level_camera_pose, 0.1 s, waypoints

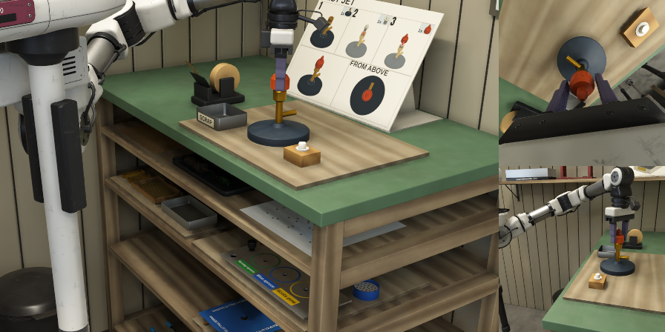R 75 419 1562, -1 100 0, -6 -1 -100, 49. Base. Camera 556, 1 37 93, 100 -2 0
R519605641499600500494499400049 B500500500

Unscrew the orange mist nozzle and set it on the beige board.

R519605641499600500430500429049
